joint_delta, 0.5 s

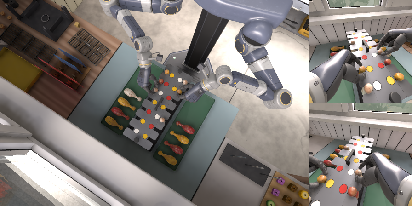R joints 56 85 -85 119 64 -53 81, 465 -66 176, 0 57 -82, 100 0 0, 14, tips 16 27 125, 15 66 126, 6 45 64, -10 42 57, -22 41 52. L joints 57 76 -80 131 57 -66 86, 407 53 175, 0 -58 -82, -100 0 1, 14, tips 15 -27 125, 15 -67 126, 6 -45 64, -10 -42 57, -22 -41 52. Torso joints 508. Base. Camera 706 85 1135, -18 -12 -98, -52 85 0

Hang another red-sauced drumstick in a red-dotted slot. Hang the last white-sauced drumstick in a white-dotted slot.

R563540529450615484346515t500490500i500512500m500499509r500498507l500499504 L564548556430635501342515t500511500i500491500m500501509r500501505l501503505 T501
